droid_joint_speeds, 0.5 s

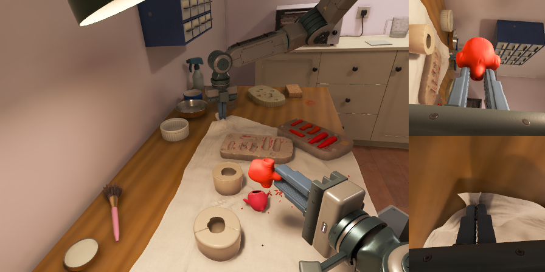R joints 4 38 73 38 -81 94, 462 -570 51, 0 0 -100, -97 24 0, 2. L joints 28 -7 47 84 -85 -16, 626 -55 191, 0 -100 -2, -2 -2 100, 19. Torso joints 904. Camera 869 190 481, -34 -79 -51, -90 44 -8

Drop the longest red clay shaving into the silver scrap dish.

[0.03, -0.17, 0.32, -0.18, -0.27, 0.21, 0.96, 0.00, 0.00, 0.00, 0.00, 0.00, 0.00, 0.86, 0.000]
